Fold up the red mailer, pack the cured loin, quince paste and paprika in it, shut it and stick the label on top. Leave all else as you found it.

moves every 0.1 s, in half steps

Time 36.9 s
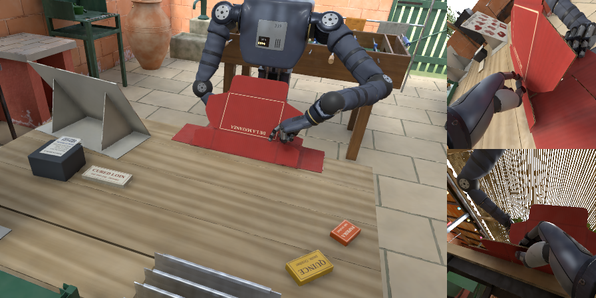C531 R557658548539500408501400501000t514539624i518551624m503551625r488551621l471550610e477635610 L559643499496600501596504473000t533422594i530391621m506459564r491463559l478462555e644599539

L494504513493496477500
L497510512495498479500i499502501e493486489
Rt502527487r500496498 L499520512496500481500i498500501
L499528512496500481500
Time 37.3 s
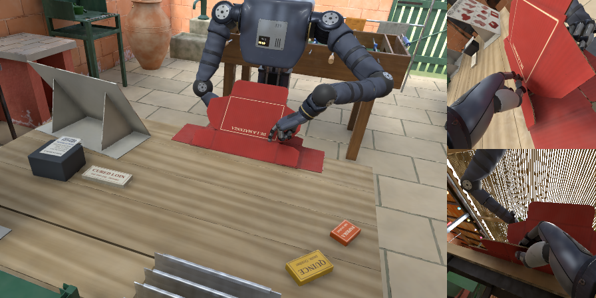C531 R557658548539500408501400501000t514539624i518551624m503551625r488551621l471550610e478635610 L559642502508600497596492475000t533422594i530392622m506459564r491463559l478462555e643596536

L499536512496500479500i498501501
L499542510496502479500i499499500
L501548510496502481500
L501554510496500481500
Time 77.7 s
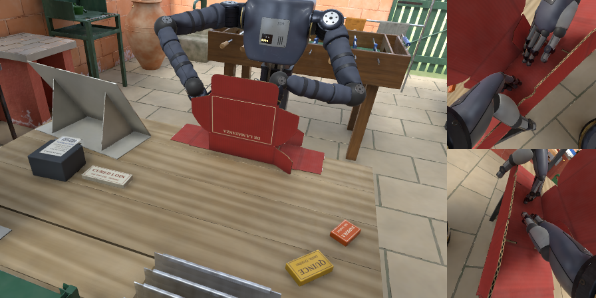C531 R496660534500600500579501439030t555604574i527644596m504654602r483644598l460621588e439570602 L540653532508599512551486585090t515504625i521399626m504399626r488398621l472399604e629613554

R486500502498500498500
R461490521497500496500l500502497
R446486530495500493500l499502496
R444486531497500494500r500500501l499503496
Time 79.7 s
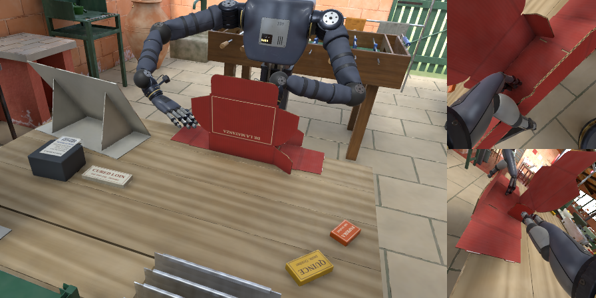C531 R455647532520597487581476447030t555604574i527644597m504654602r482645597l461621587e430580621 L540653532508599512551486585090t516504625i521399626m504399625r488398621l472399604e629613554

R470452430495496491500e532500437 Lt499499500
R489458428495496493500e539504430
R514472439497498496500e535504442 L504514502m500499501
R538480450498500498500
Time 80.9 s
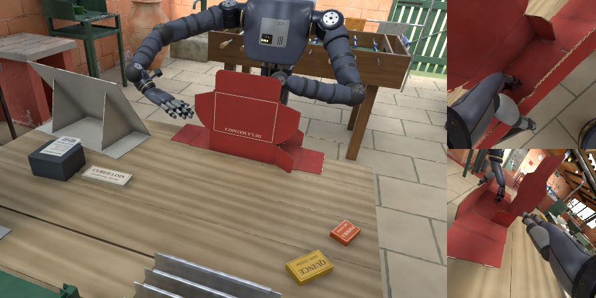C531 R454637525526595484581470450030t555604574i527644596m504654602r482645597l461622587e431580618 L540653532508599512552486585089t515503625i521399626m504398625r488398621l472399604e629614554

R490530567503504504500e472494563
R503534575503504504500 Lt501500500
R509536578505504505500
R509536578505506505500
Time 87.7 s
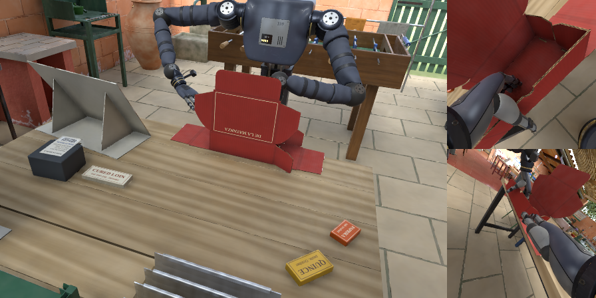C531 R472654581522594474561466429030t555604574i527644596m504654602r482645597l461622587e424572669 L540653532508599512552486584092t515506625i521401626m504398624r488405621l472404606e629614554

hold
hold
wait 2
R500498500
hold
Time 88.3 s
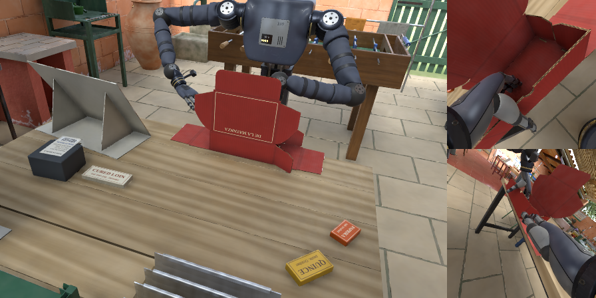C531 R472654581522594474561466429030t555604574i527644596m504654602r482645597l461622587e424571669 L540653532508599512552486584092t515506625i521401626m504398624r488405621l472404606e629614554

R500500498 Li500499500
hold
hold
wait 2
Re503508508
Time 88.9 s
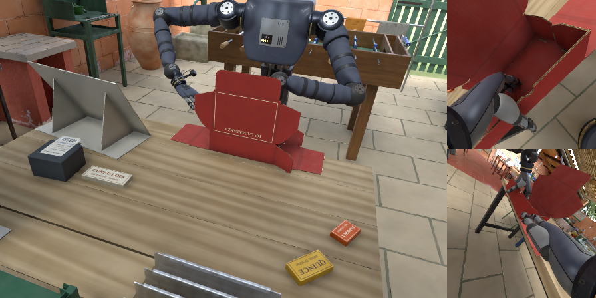C531 R472654581522594474561466429030t555604574i527644596m504654602r482645597l461622587e424571669 L540653532508599512552486584092t515506625i521400626m504398624r488405621l472404606e629614554

hold
Re503510506
Re505514509
hold
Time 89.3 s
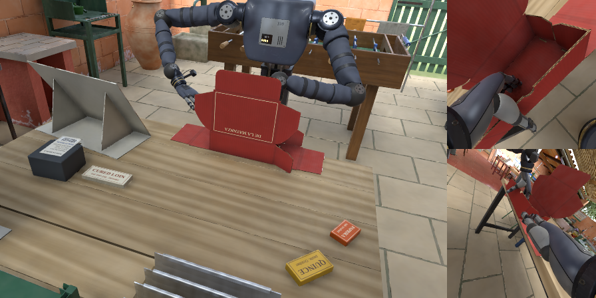C531 R472654581522594474561466429030t555604574i527644596m504654602r482645597l461622587e425574671 L540653532508599512552486584092t515506625i521400626m504398624r488405621l472404606e629614554

Re505514509
hold
Re506516513
Rl499501498e508520513
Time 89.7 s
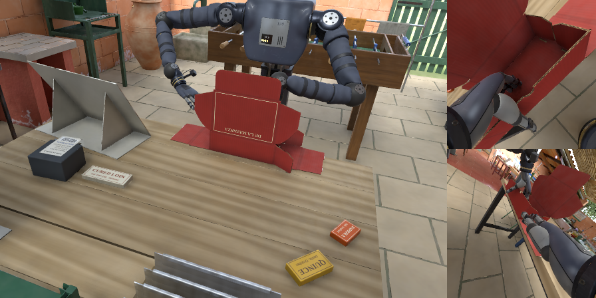C531 R472654580522594474561466429030t555604574i527644596m504654602r482645597l461622586e426577673 L540653532508599512552486584092t515506625i521400626m504398624r488405621l472404606e629614554

Rl499502497e508520513
Rl499502498e508520513
Rl500503496e510522515
Rl500502498e514528518
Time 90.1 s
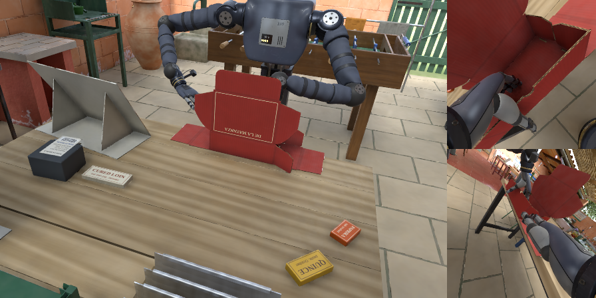C531 R472654581522594474561466429030t555604574i527644596m504654602r482645597l460623585e428581677 L540653532508599512552486584092t515506625i521400626m504398624r488405621l472404606e629614554

Re514528516
Rl500499501
hold
hold
Rt503499501i499499502m500499501
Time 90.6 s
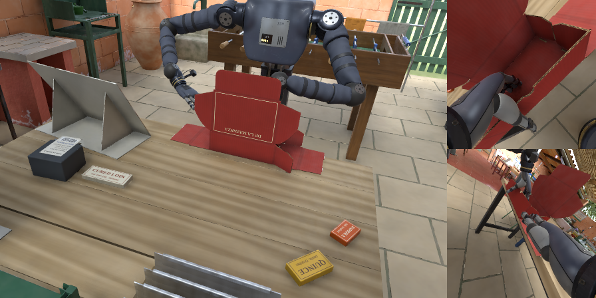C531 R472654581522594474561466429030t555604574i527644596m504654602r482645597l460623585e430585679 L540653532508599512552486584092t515506625i521400626m504398624r488405621l472404606e629613554

Rt518484510i498492510m500494506r501498502
Rt522456528i496479520m500480516r502492508l501498503
Rt503427543i495470523m500465520r503481515l504495506
Rt462410542i496471518m500468515r504472519l508489512
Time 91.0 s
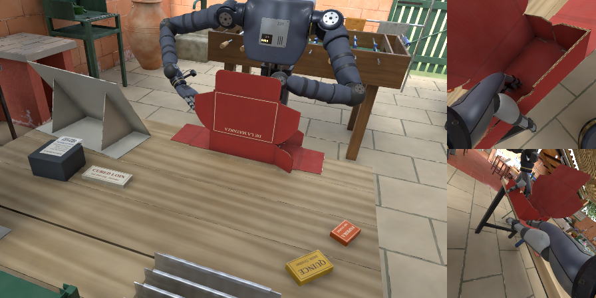C531 R472654581522594474561466429048t576566600i523624615m504634617r484637606l461621588e430585679 L540653532508599512552486584092t515506625i521400626m504398624r488405621l472404606e629613554

Rt442423523i498482509m500476508l509487512
Rt456455507m500485503r502485507
Rt479478497r501489504
Rt493491498r501492503l502495504
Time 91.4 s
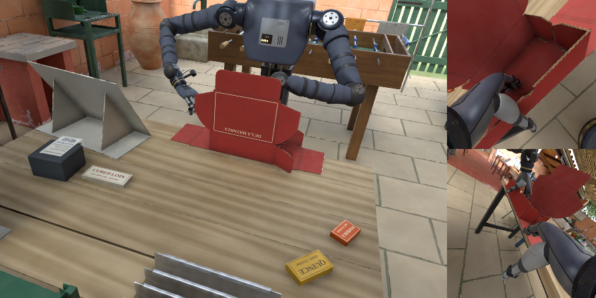C531 R472654581522594474561466429096t522492624i521604625m504608625r487612620l470608599e430585679 L540653532508599512552486584092t515506625i521400626m504398624r488405621l472404606e629613554

R504502499496504498500t493507500i500492501m500491500r500487502l502491506
R510502499487512492500t494515501i500488501m500488500r500486501l502489506
R514504500481518488500t496514501i500490500m500488500r500488500
R514504502479520487500i500495498m500488500r500488500l501494503
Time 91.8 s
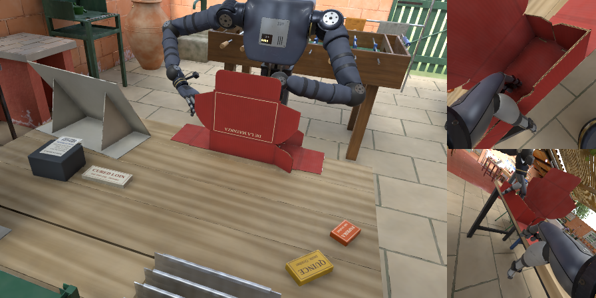C531 R474654580525590464553457427078t515500624i521592627m504596625r487596622l472597606e434589684 L540653532508599512552486584092t515506625i521400626m504398624r488405621l472404606e629614554

R514504502477520487500t500505500i500494499m500494500r500490500l501493503
R514506502479520487500t500501498i500496499m500495500r500495500l501492503
R514506500479520487500t500501498i500495500m500496500r500497500l500497501
R512508497477520487500t500498500i500497500l500497501
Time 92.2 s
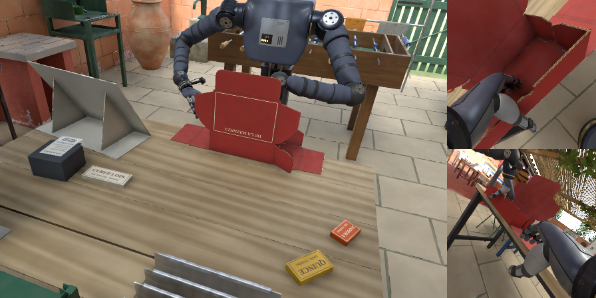C531 R477655580526580446537440429067t515505624i521587625m504588625r487587622l473589609e451605696 L540653532508599512552486584092t515506625i521400626m504398624r488405621l472404606e629613554

R508514497477522489500t500509500i500493500m500494500
R503520492477522491500t500502500i500499500m499500500
R497526488475520493500t500509500i500496500m500499500
R496530487475522493500t500498500i500503500m500502500
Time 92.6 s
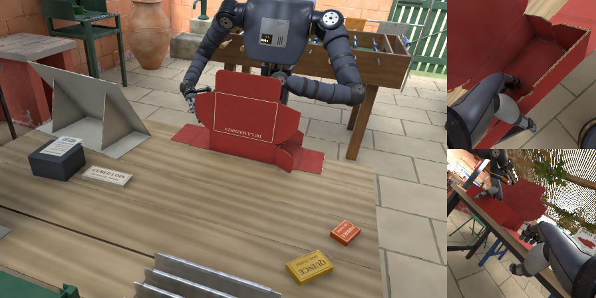C531 R478658579521566428521425437059t515510625i521583625m504585625r487586622l473588609e477622700 L540653532508599512552486584092t515506625i521400626m504398624r488405621l472404606e629613554

R494532487475522493500e610556473
R494532485474522495500e599548462
R494532485474522495500e592542453
R494532485475522493500e581536446
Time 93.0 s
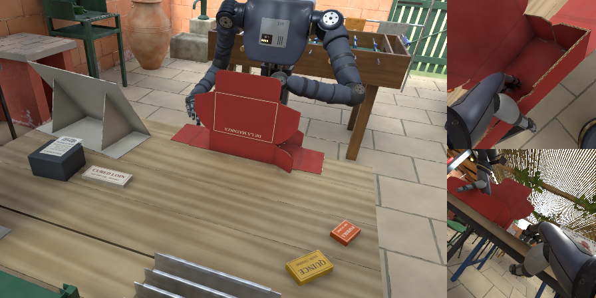C531 R476664575511550414508413451062t515508625i521585625m504586625r487586622l473588609e500633692 L540653532508599512552486584092t515506625i521400626m504398624r488405621l472404606e629614554

R495544479474522495500e567534432
R496566465474520499500e546536407
R494560449478516499500e520534402
R488526434e493522423
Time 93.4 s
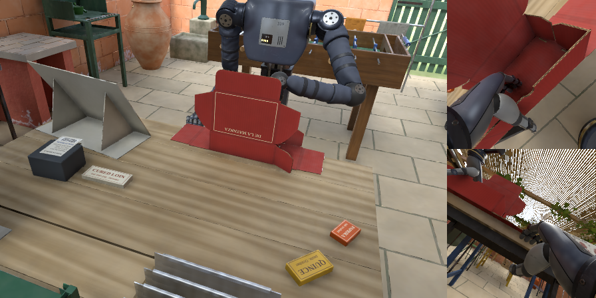C531 R474675568498531405500405469062t515508625i521585625m504586625r487586622l473588609e510641673 L540653532508599512552486584092t515506625i521400626m504398624r488405621l472404606e629614554

R483490443502496500500e476510465
R489462472510486501500e464498514
R495446495514480500500e452490546
R496440500514478500500
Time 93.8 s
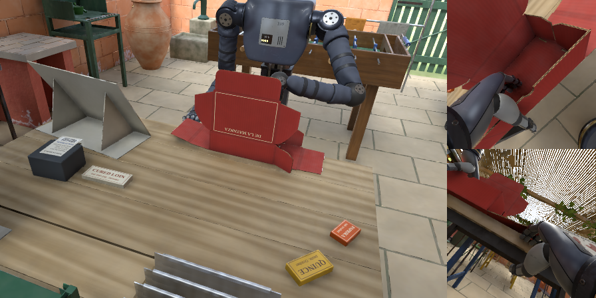C531 R472668561506536407503407465062t515508625i521585625m504586625r488583621l473588609e503641673 L540653532508599512552486584092t515506625i521400626m504398624r488405621l472404606e629614554

R497442496514476502500i500499500r500501500l500497500
R503444492514474504500t500507500i500495500m500498500
R507446493512472503500t501514499i500492500m500496500r500498500
R507446493512472501500t501520498i500489500m500494500e409472515
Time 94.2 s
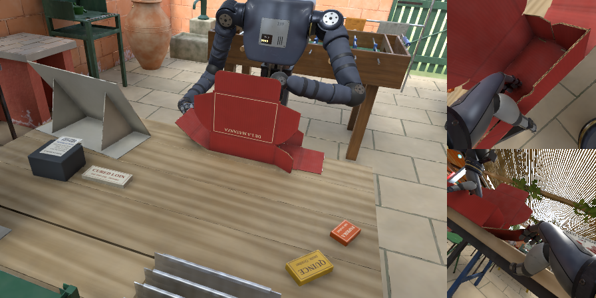C531 R473656560523545413512411457053t515514625i521581625m504583625r488584621l473585610e487637680 L540653532508599512551486585092t515506625i521400626m504398624r488405621l472404606e629614554

R509448489510474501500t501519497i500488499m500493499r500496500l500497500e409468505
R514452482510474503500t499494500i500502500m500498500r500496500l500498500e419472490
R519456474510474503500l500498500e424474479
R521456474507474505500m499503501l500499500e427472471
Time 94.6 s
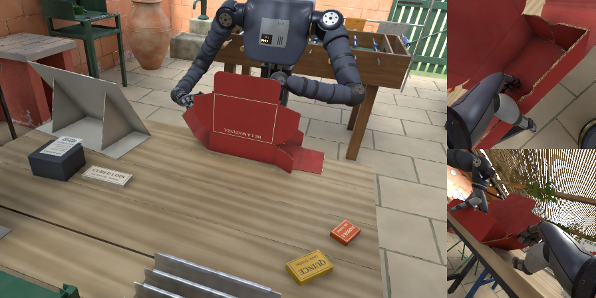C531 R476647558536551422522414454037t515524623i521574625m504577625r488581622l473583610e468630679 L540653532508599512551486585093t515507625i521400626m504398624r488405621l472404606e629614554

R524458473507474505500t500499500i500499500m500497500r500495500l500495500
R526466469508476503500t500503500r500496500l500496500
R528472467506476503500l500496500
R528472467505476505500i500499500
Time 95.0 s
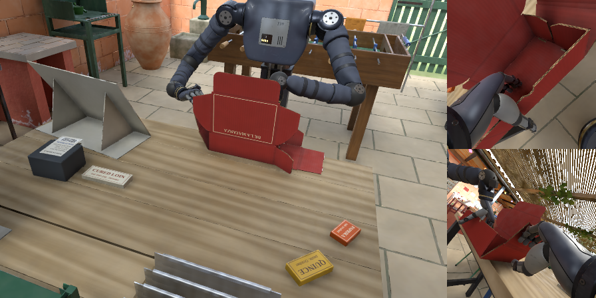C531 R483638552550556435534417455041t515518624i521574625m504575625r488576622l473578610e456625669 L540653532508599512551486585093t515507625i521400626m504398624r488405621l472404606e629614554

R528476465505476505500t500500501r500496500l500496500
R526484467504476502500t500506500i500498500m500498500
R526490467502478502500t501514497i500494499m500496499r500497500
R526490465502478502500t502522495i500490499m500493499e490496436
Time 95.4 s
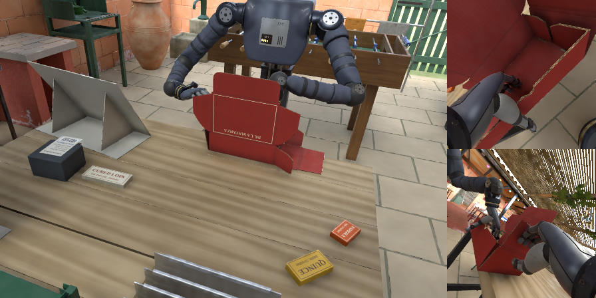C531 R489634546559559445543420459036t515521624i521571625m504574625r488573622l473575610e451623656 L540653532508599512551486585093t515507625i521400626m504398624r488405621l472404606e629614554

R524494467502478502500t501513497i500494499m500495499r500498500l500498500e492494437
R520502472503480504500i500497500m500496500e495494443
R519506474503482504500t499486504i500509502m500501501r500499500e498494447
R517506476503482504500i501511502
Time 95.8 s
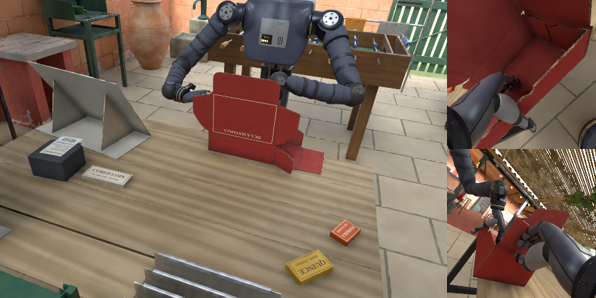C531 R494633540565562456551421465013t516537621i521563623m504568624r488571622l472573610e449622643 L540653532508599512551486585093t515506625i521400626m504398624r488405621l472404606e629614554

R515508478505484509500t499489503i501512503
R515512478506486513500i501512503
R515514480508486515500r500499500
R514514482508486517500i500508501
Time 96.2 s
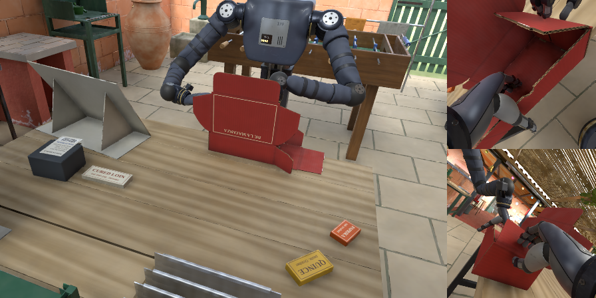C531 R497635536565569468562428470032t515524625i522572626m504570625r488571622l472573610e449619633 L540653532508599512551486585093t515506625i521400626m504398624r488405621l472404606e629614554

R512514483510488519500
R510516487509490521500i499502500
R507516491509492523500i500495500m499500501
R505516491509492525500i500493499
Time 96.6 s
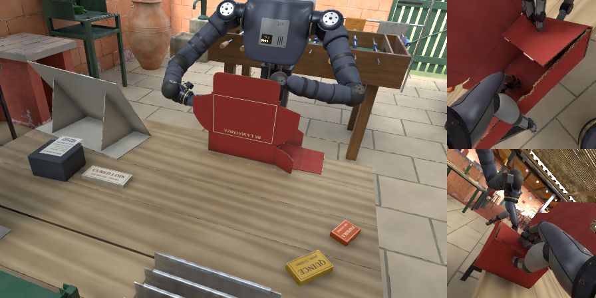C531 R499638534556580478575440471034t515524625i521575626m504570624r488570622l472573610e447615626 L540653532508599512551486585093t515506625i521400626m504398624r488405621l472404606e629614554

R505516493509494523500t500502500i500496499m499501501r500497500l500497500
R505516495509498523500t500501499i500496499m500499500r500499500l500498500
R504516497509500523500t500501500 Lm500501501
R504514497509500521500t500501500i499500500m501500500r500499500l500499500
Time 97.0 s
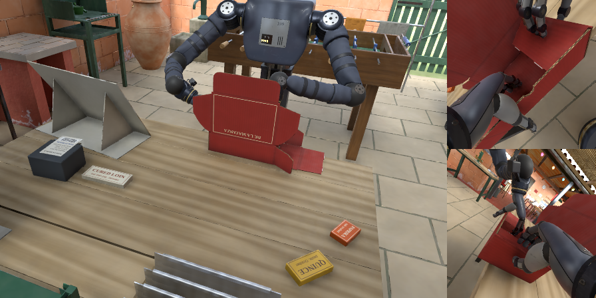C531 R499641533541590485585456470030t515525624i521570625m504570625r488569622l472571610e446611621 L540653532508599512551486585093t515506625i521400626m504398624r488405621l472404606e629614554

R504518497509500523500t500507499i500498500m500499500r500497500l500497500
R504524497510500530500t500508499m500498500
R502522498511500528500r500499500
R500516498506500515500t500505499i500496499m500497500r500499500l500498500
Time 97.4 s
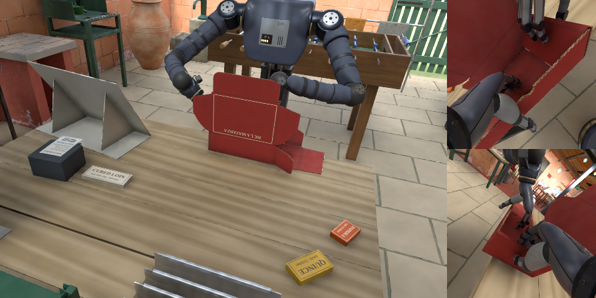C531 R499644533523597491591475468025t515529624i521569625m504570625r488567622l472568610e445607617 L540653532508599512551486585093t515506625i521400626m504397624r488405621l472404606e629614554

Rt500504499i500495499r500498500l500498500
Rt501505499m500497500r500498499
Rt501506498i499495499r500497499
Rt501508498i499495499m500497499l500499500
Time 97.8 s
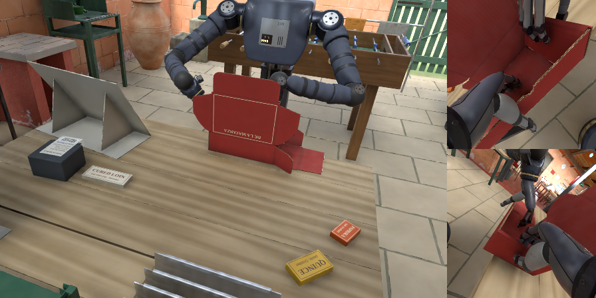C531 R499644533521597492592477468022t515530624i521567625m504568625r488567621l472566610e445607617 L540653532508599512551486585093t515506625i521400626m504397624r488405621l472404606e629614554

Rt501507498r500498500
Rt500505499
Ri500497500m500499500
Rt500504500
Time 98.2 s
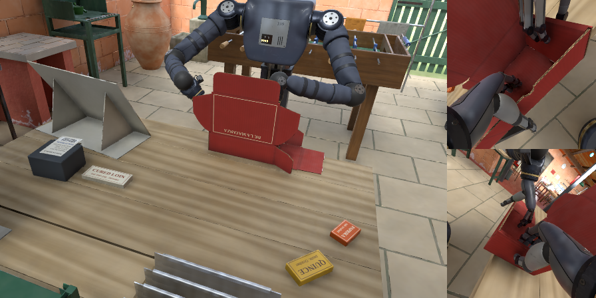C531 R499645533521597492592477468021t515531623i521566625m504567625r488566621l472566610e445607617 L540653532508599512551486585093t515506625i521400626m504397624r488405621l472404606e629614554

R502506498502500502500t501503500i500498500e496492498
R504512499504500513500t501502500
R506520497509500523500t501501500i500499500m501500500
R506524497511500528500t500501500
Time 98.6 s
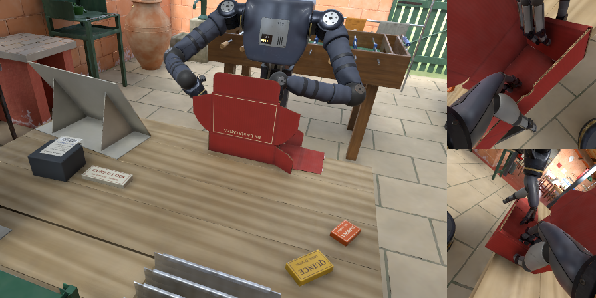C531 R499646533512599495594487467022t515530624i521566625m504567625r488566621l472566610e445604614 L540653532508599512551486585093t515506625i521400626m504397624r488405621l472404606e629614554

R503524494509500525500t500503499
R497522490509500523500t500507498i500497499m499499500
R492516483507500521500t501510497i500495498m499498499r500498500
R490510485503502510500t501517495i500490497m499495499r500497499
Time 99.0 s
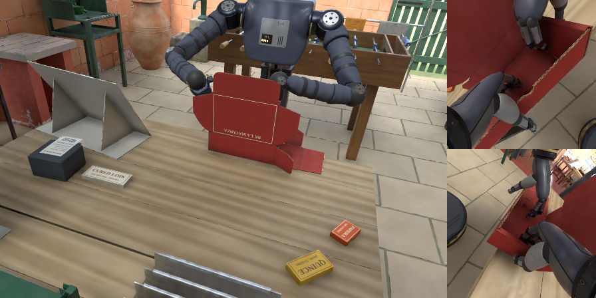C531 R499650532494600502594506468022t516530624i521567625m504568625r488566622l472566610e447601607 L540653532508599512552486584093t515506625i521400626m504397624r488405621l472404606e629614554

R487506492498502498500t501522492i499487496m500493498r500496499 Li500499500r500494500l500495498
R486502496496500487500t501523492r500495499 Lt500501500
R488500497495500479500t501523491i499486496m500492497l500499500 Lm500504502
R488498499491502475500t501523491r501494498
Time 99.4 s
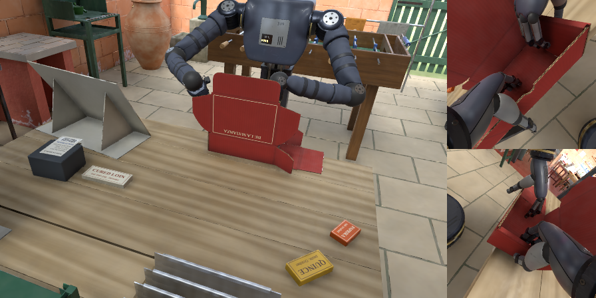C531 R498650531502600499595498468019t516533623i521566625m504567625r487567622l472565610e447603610 L540653532508599512552486584095t515507624i521399625m504396624r488399621l472401605e629614554

R490496499490502470500t501524491i500484495m501491497r501493498 Lm500505502
R490494499490502469500m501490497l501497499 Lm500505502
R492492499490502469500 Lm500506502
R494492497490502470500t501523490i499485495m500492497r500494498l501496499
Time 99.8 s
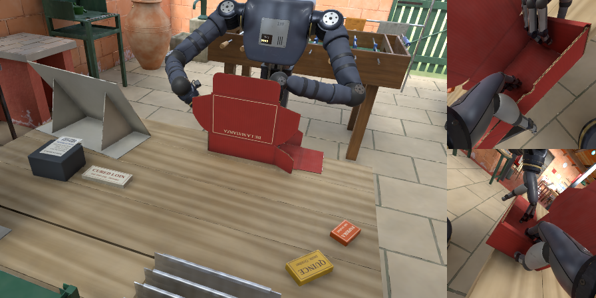C531 R497649531524597492592475468011t516536623i521562624m504563624r488564621l472565609e446608616 L540653532508599512552486584095t515508624i521399626m504397625r488399621l472400605e629614554

R496492498489502474500t501523491i499487496r500494498 Lm500506502
R498494498494502483500m500495498
Rt501522491r500499500l500496499 Lm500506502
R500494496498502498500
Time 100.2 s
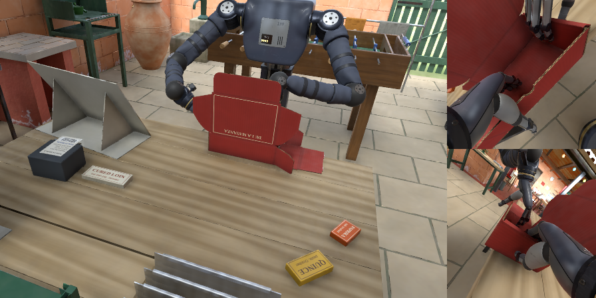C531 R496649531535593489588464470006t516537623i521557623m504559623r488560620l473565609e447610618 L540653532507599512552486585094t515508624i521399626m504398625r488399621l472400605e629614554

hold
R500496496498502500500 Lt500500499m500507502
R502496496503502512500
R504496497507502525500r500498500
